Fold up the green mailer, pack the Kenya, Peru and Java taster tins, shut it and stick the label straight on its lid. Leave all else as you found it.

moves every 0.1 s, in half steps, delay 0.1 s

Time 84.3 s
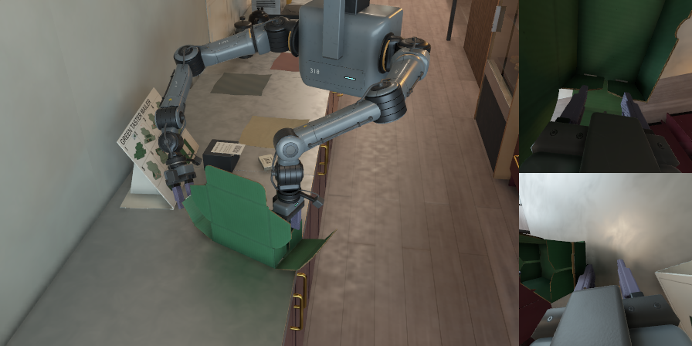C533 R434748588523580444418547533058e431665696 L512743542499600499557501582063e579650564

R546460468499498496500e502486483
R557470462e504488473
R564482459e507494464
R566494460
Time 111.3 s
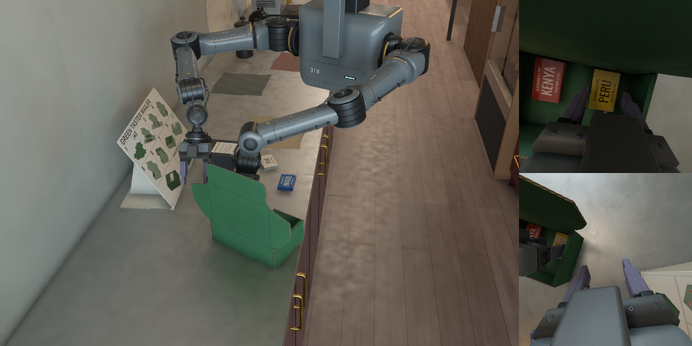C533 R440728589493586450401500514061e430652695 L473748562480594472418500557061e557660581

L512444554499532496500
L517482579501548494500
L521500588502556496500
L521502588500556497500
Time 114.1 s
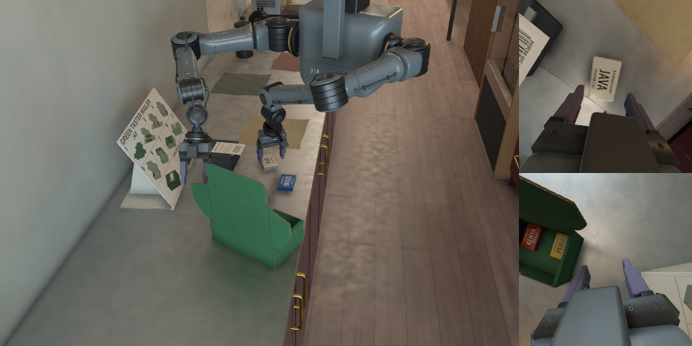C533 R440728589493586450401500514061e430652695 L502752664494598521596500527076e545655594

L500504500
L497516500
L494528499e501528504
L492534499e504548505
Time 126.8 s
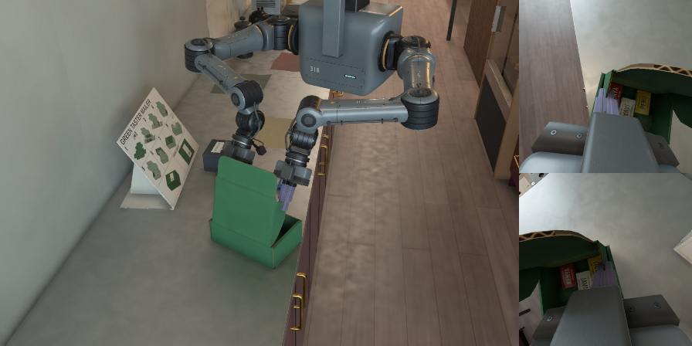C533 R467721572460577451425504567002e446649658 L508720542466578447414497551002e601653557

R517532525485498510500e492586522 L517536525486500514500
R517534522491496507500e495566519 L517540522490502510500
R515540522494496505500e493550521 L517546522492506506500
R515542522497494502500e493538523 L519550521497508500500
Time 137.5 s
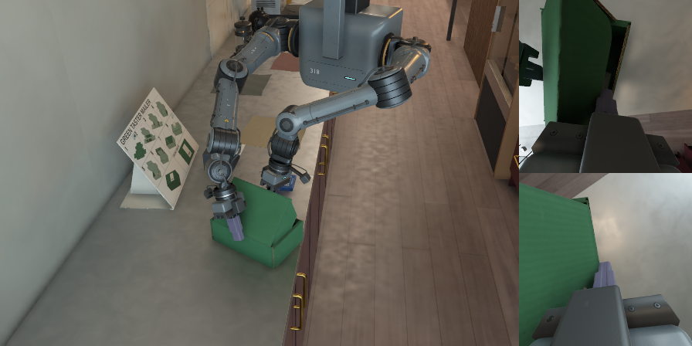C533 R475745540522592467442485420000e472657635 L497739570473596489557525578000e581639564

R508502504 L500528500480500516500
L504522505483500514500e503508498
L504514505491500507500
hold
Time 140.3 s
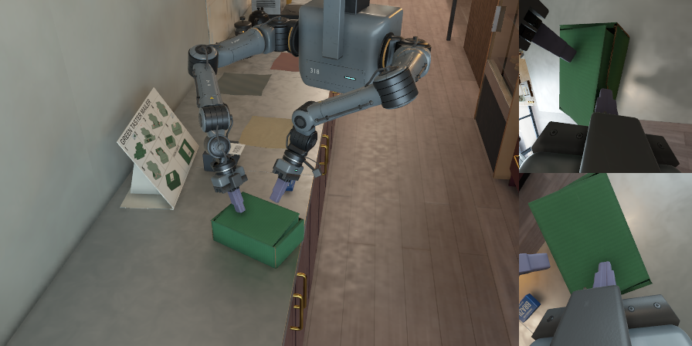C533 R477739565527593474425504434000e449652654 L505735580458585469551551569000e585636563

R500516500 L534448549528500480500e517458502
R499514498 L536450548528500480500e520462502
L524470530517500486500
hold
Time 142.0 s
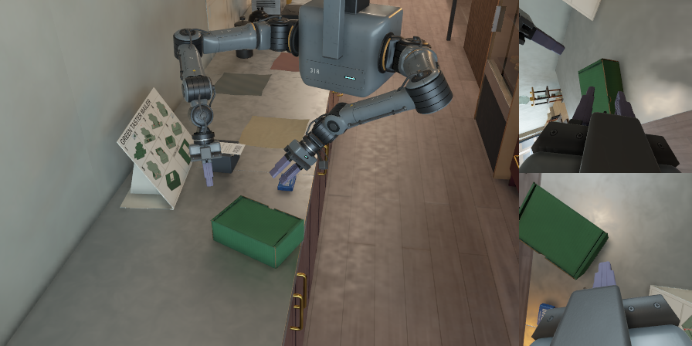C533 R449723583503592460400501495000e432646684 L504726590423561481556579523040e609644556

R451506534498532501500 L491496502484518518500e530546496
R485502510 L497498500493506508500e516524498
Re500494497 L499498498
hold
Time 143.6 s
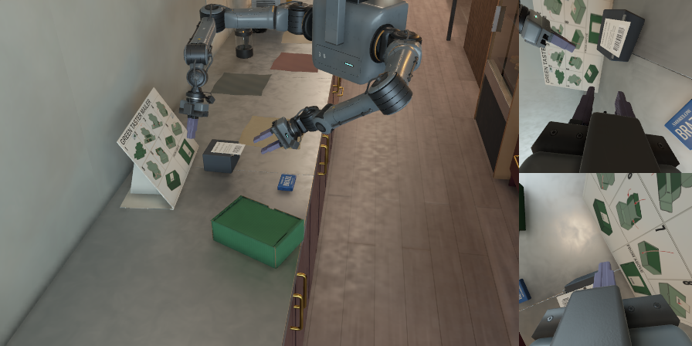C533 R430724670481591464411500546000e457646770 L490725650414550513549587492040e580649583

B478493468
B489496483
hold
hold
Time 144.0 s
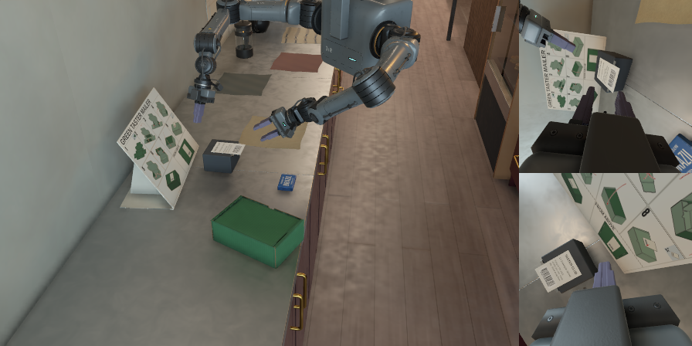C533 R432725690478591465416500554000e464646783 L490725666416550520549587488040e576649589

hold
hold
hold
hold
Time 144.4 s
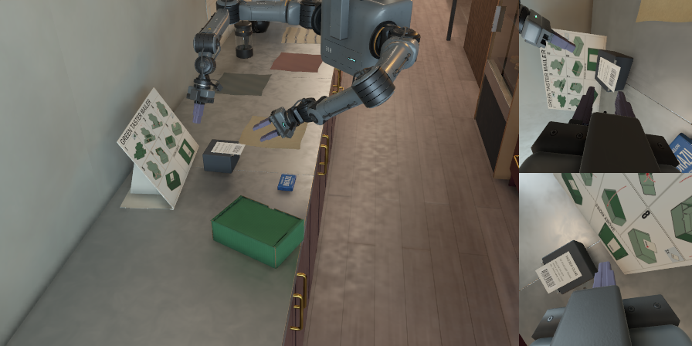C533 R432724688478591465415500553000e464646783 L490725664416550520548587488040e576649588

L499504498
L491528502e503540500
L484552502e508572501
L480560503e509580505
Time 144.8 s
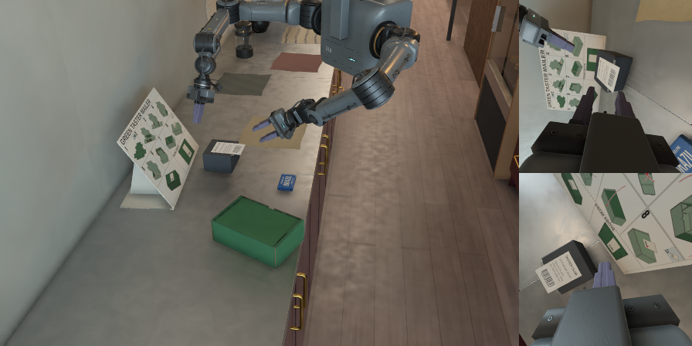C533 R432724688478591465415500553000e464646783 L489728664416550520548587488040e576653588

L478554505500502500500e509570508
L484536502e506548508
L494514499
L499504498
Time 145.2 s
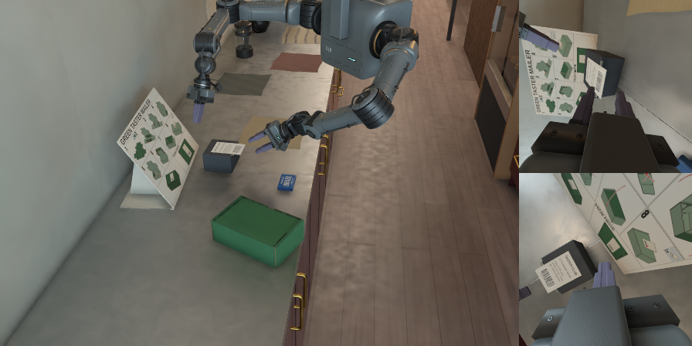C533 R432724689478591465415500553000e464646783 L485739665416550520549587488040e578668590

L500502500
hold
hold
L478504502
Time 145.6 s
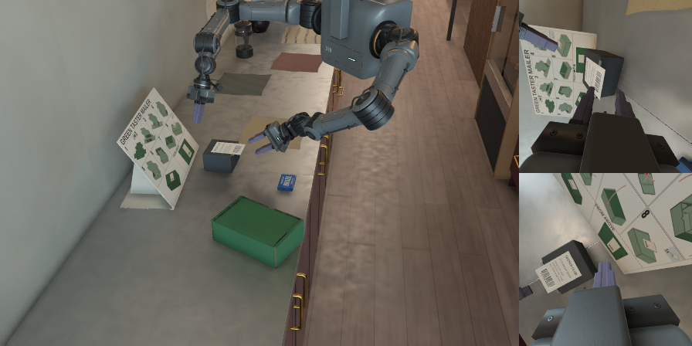C533 R432724688478591465415500553000e464646783 L485739665416550520549587488040e577668590

L458506505
L453504509
L459502510
L462502507
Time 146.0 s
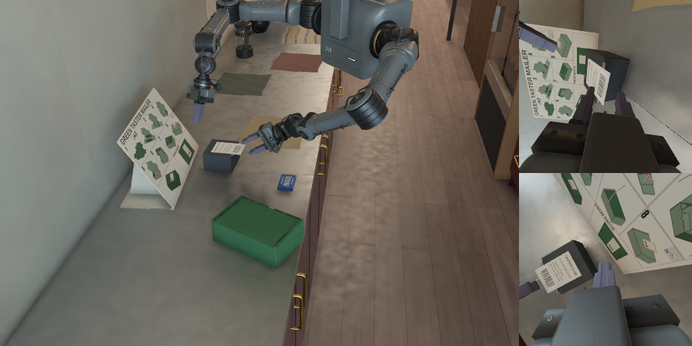C533 R432724689478591465415500553000e464646783 L478740666416550521548587488040e573669593

L465500507500500500460e472498517
L477498506
hold
hold
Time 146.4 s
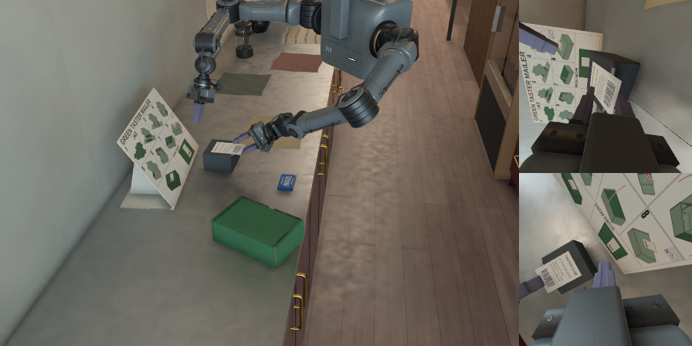C533 R432724688478591465415500553000e464646783 L470740668416550520548587488034e568669596

hold
hold
L500498500
L500482500
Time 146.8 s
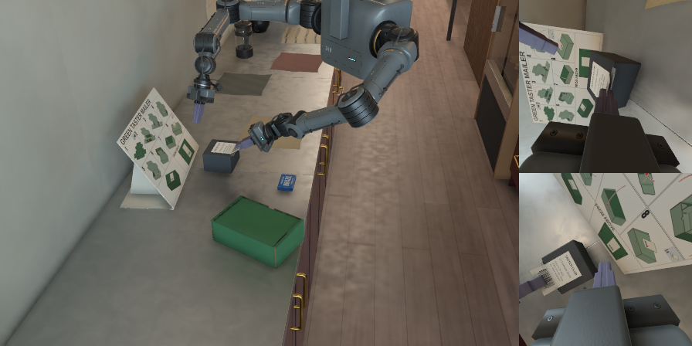C533 R432724688478591465415500553000e464646783 L470740668416550520548587488000e568669596

L500462500
L503452500
L502446499e504466489
L499434498e503458490
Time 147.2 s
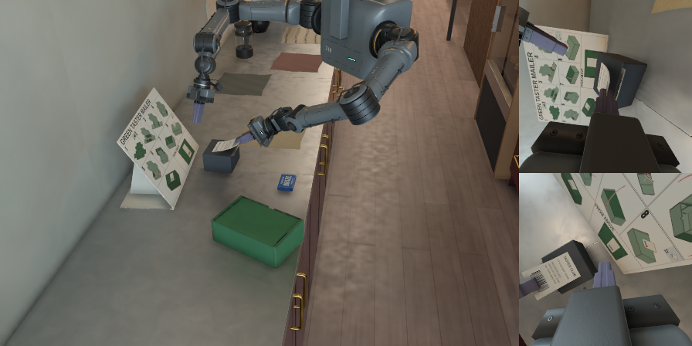C533 R432724688478591465415500553000e464646783 L471732668416550520549587488000e569663594

L498424494500498500500e507450487
L505432465500488500500
L512448432500478500500
L517472399500468500500
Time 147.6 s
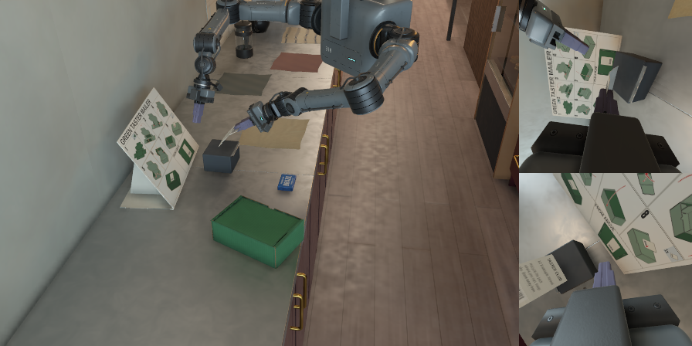C533 R432724689478591465415500553000e464646783 L471718665415550517549587490000e571656591

L521492379500462500500e556490474
L522500370500458500500e552492479
L523500369500458500500e552496479
L524500370500458500500e549500481
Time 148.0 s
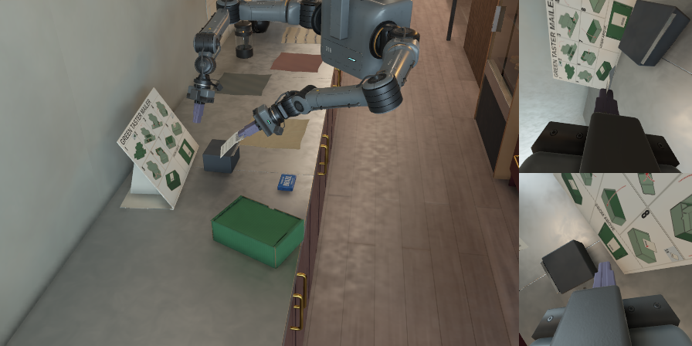C533 R432724688478591465415500553000e464646783 L475714639414550493550587504000e583653585

L526500369500456500500e542504489
L526500369500456500500e537504491
L527500371500458500500e532502492
L527500371499458498500e523506494
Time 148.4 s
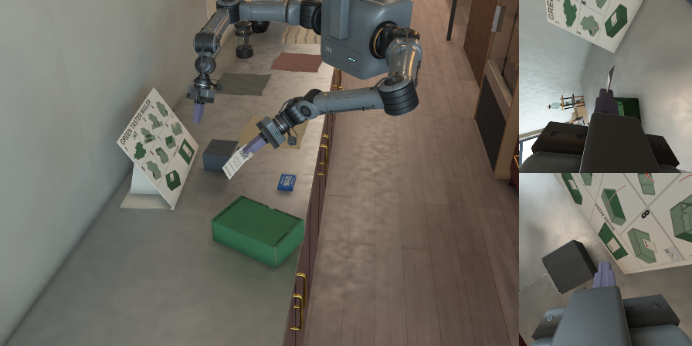C533 R432724688478591465415500553000e464646783 L481715610420550466546587520000e593653582

L527500371499458498500e516508498
L529500372500458500500e512508498
L528504375500458500500e503510500
L525520393500464500500e496512501
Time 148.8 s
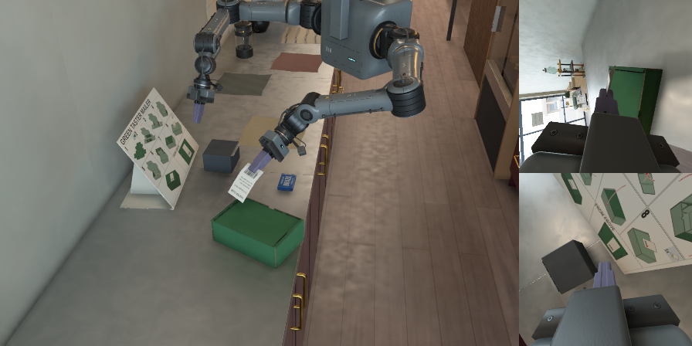C533 R432724689478591465415500553000e464646783 L487714581435550442537586534000e598654581

L520536420500472500500
L513530452499482498500
L505516481
L501504494498498501500
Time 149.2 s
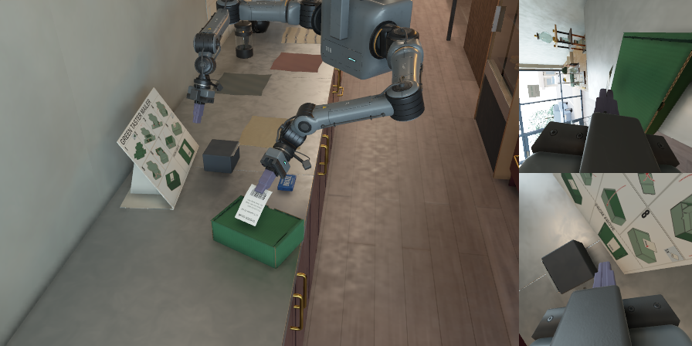C533 R432724688478591465415500553000e464646783 L492720563450550430530586541000e597658582

hold
hold
hold
hold
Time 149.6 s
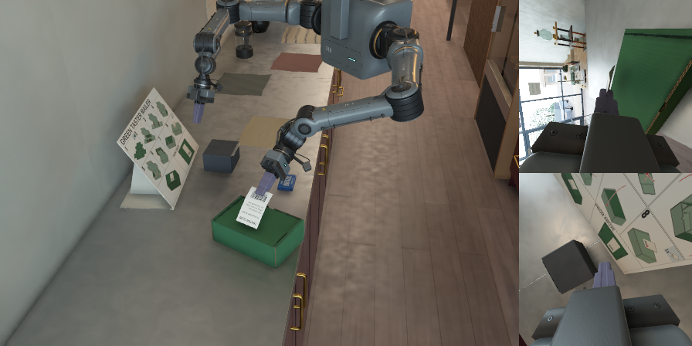C533 R432724688478591465415500553000e464646783 L492721562450550429529587541000e597658582

hold
L498514501
L498526501
L501528502
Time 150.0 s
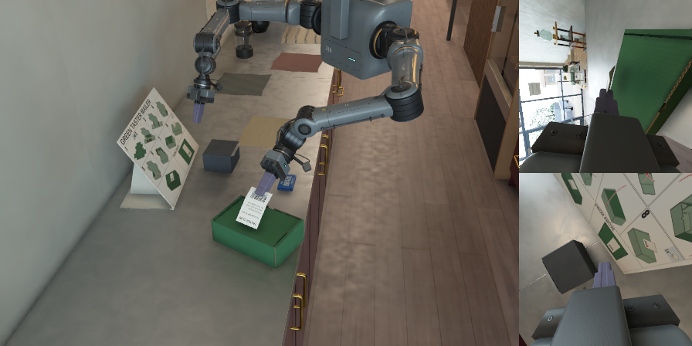C533 R432724688478591465415500553000e464646783 L492722562450550429529587540000e597658582

L502524503
L507532509
L511538514
L511540514
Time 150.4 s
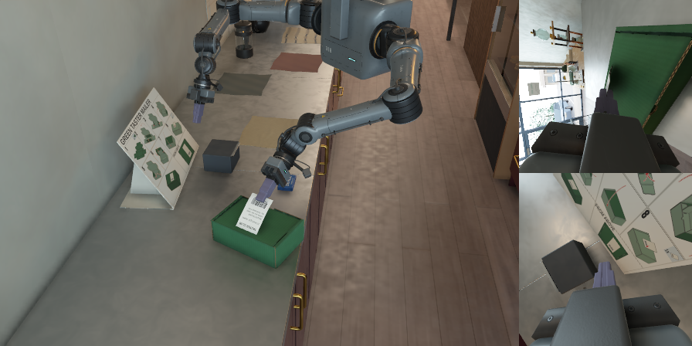C533 R432724688478591465415500553000e464646783 L493729563450550429529587540000e596661582

L509538511
L505534506
L504528505
L500516503
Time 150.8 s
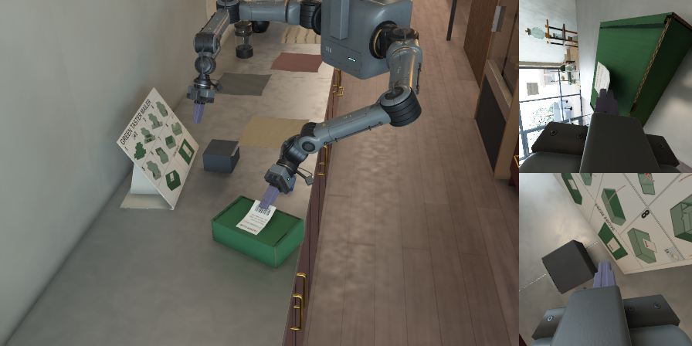C533 R432724688478591465415500553000e464646783 L494737565450550429529587540000e594662583

L498504501500500500514
L500494500
L503488500e502492499
L501490502
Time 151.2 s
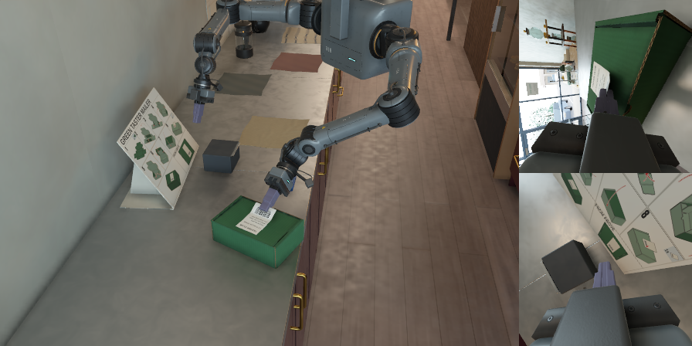C533 R432724688478591465415500553000e464646783 L494738566450550429529587540000e594662583

L502494506
L512496518
L522494531502500499500
L525488534505500496500
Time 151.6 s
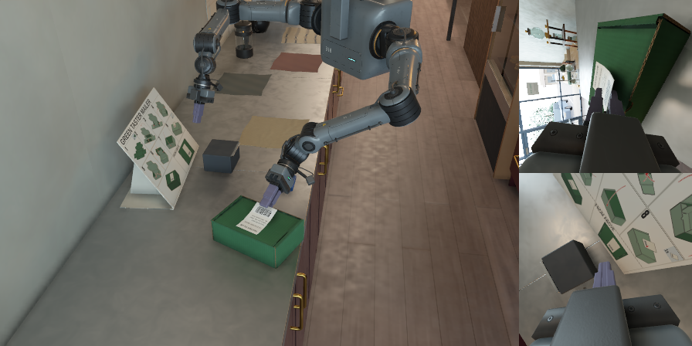C533 R432724688478591465415500553000e464646783 L496736568450550429529587540014e595662583

L518480526508500494500
L500470503515500490500
L484466477522500485500
L468480451522500485500
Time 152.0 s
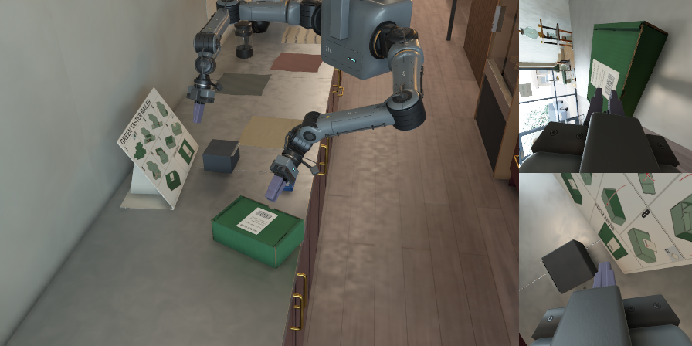C533 R432724689478591465415500553000e464646783 L498731572453559434534581548014e599666583

L455498434517500486500e461486506
L448508429516500488500e449486510
L448512429515500490500e444490514
L453524435512500493500
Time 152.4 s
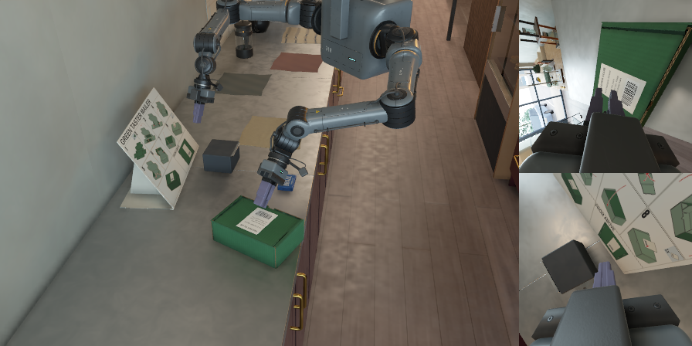C533 R432724688478591465415500553000e464646783 L490730559459571442541571557014e592664584

L464536445508500494500
L478526469505500496500
hold
hold
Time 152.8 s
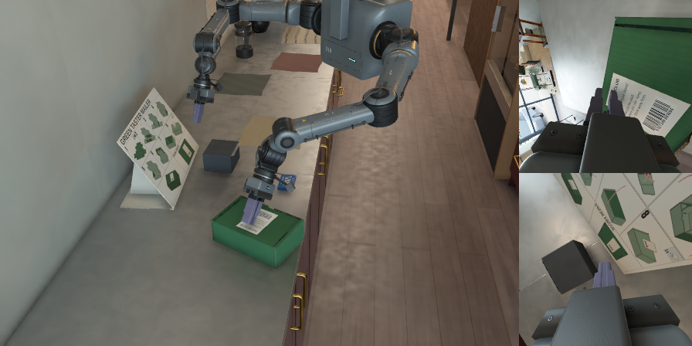C533 R432724688478591465415500553000e464646783 L482736548463577448544564563014e581665588

hold
hold
hold
hold
L499502498
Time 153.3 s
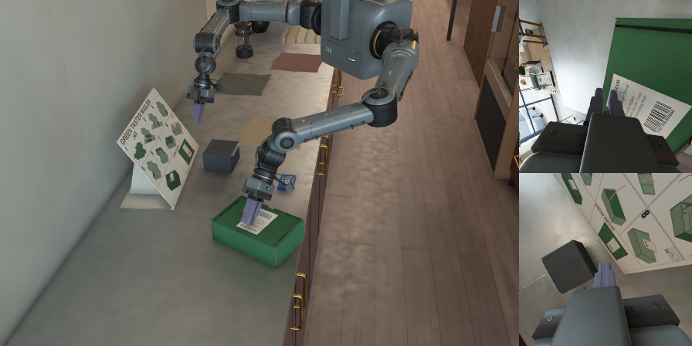C533 R432724688478591465415500553000e464646783 L482736548463577447544564562014e581665587

hold
L500500500
hold
hold
L500512500
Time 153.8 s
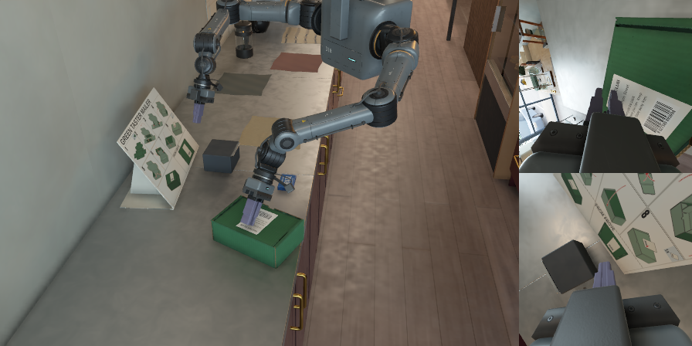C533 R432724688478591465415500553000e464646783 L482736548463577447544564562014e581665588

L500524500
L500520500
L500506500
L501494502
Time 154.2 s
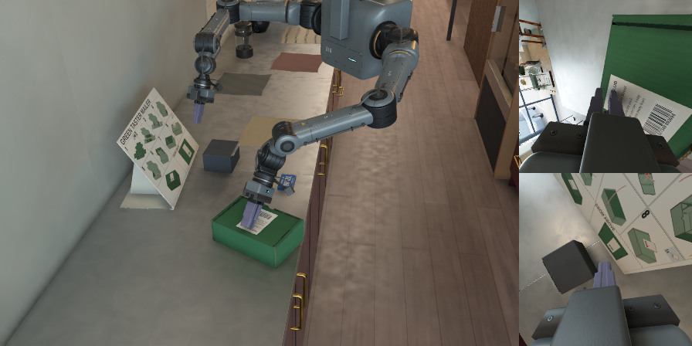C533 R432724688478591465415500553000e464646783 L482739548463576447544565562014e581666588

L505482506
L520482528
L533496548
L528516539
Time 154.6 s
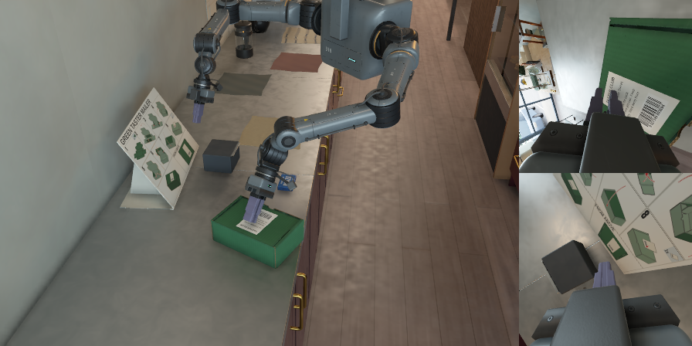C533 R432724688478591465415500553000e464646783 L485736552463576447544564562014e583665587

L511526517
L501518502
L500506500
L500494500
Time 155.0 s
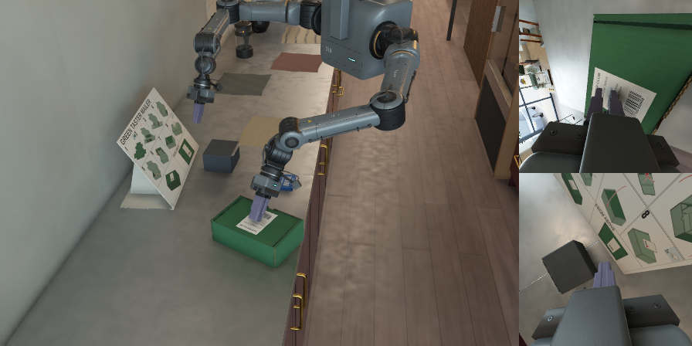C533 R432724688478591465415500553000e464646783 L487739556463576447544565562014e587667586

L504480505
L518480529
L533494548e524492491
L527518537e517504496
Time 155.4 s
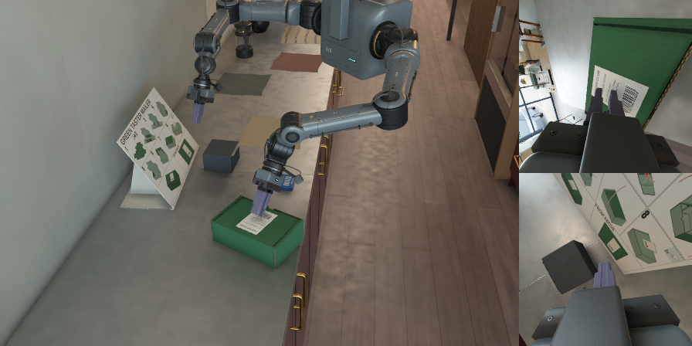C533 R432724688478591465415500553000e464646783 L491736561463576447544564562014e590665584

L510530515e506512501
L502522503
L500504500
L501492502
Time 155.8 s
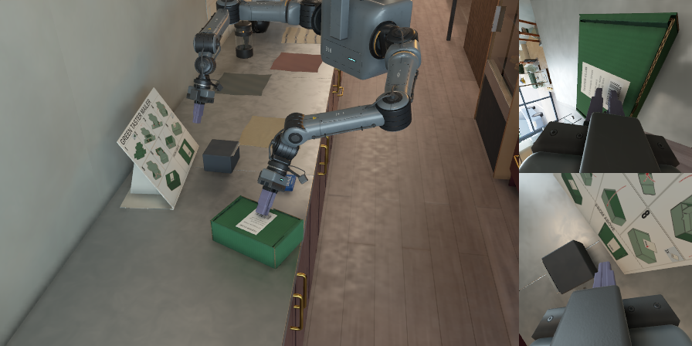C533 R432724688478591465415500553000e464646783 L493739563463576447544565562014e591667585

L501478502
L500478500
hold
hold
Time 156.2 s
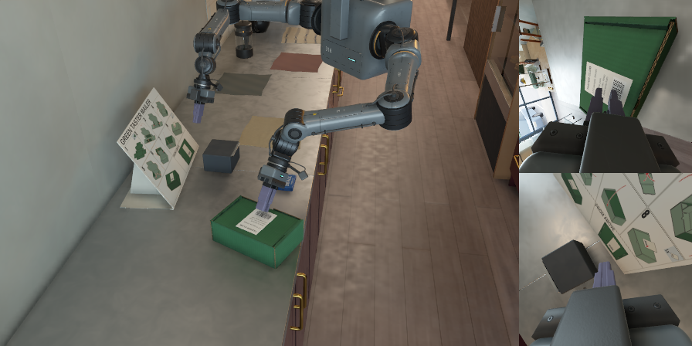C533 R432724688478591465415500553000e464646783 L493736563463577447544564562014e591665584

hold
R500500500500500500540 L505476506500500500540
R500500500500500500540 L510452515500500500540
R500500500500500500540 L512442518500500500540
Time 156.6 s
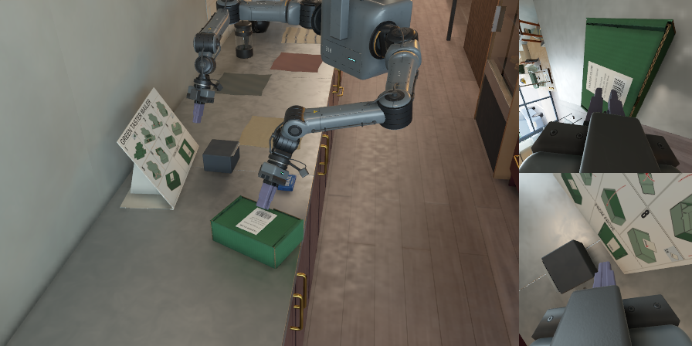C533 R432724688478591465415500553000e464646783 L494731565463576447544564562014e592664584

R500500500500500500540 L513446520500500500540
R500500500500500500540 L516448523500500500540
R500500500500500500540 L517450525500500500540e502472496
R500500500500500500540 L517450525500498500540e498458494
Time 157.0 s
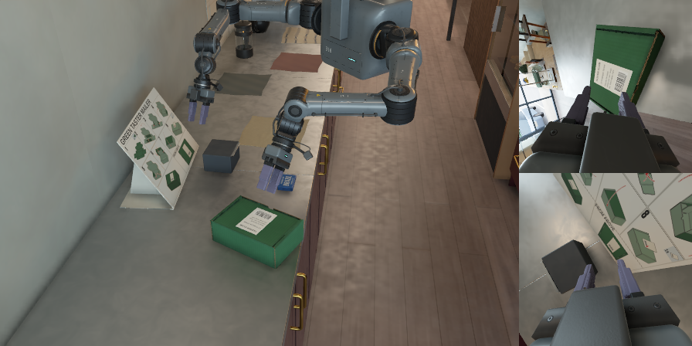C533 R432724688478591465415500553051e464646783 L497720570462576447544565562054e593661583

R500500500500500500536 L518450526502498499540e495448497
L518452526e496442498
L517456525e497444500
L511472514499500498500e496466501
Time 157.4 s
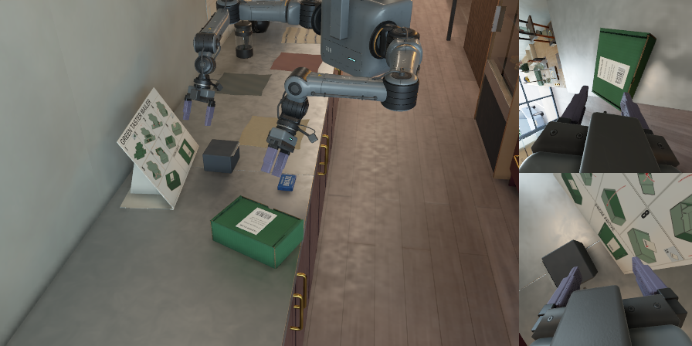C533 R432724688478591465415500553094e464646783 L502708576463577448544564563075e593647582

R500500500 L504492505
hold
hold
hold
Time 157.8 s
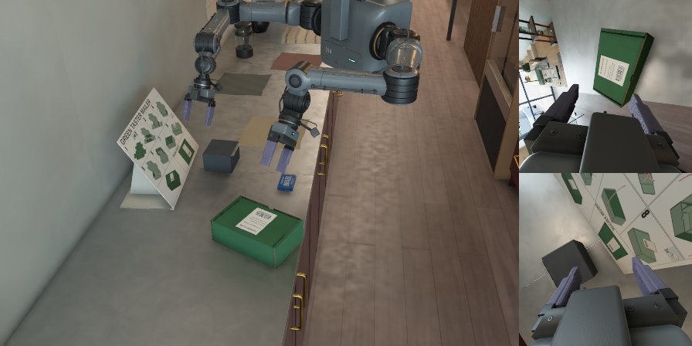C533 R432724689478591465415500553094e464646783 L502707577463577447544564562094e593646582

hold
hold
hold
hold
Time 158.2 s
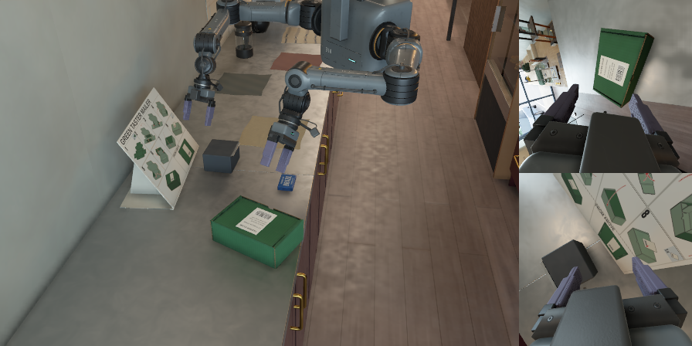C533 R432724688478591465415500553094e464646783 L502707577463577447544564562094e592646582

hold
hold
hold
hold
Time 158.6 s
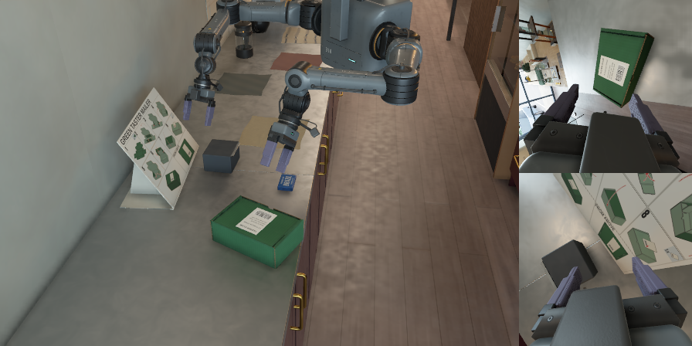C533 R432724688478591465415500553094e464646783 L502707577463577447544564562094e592646582

done
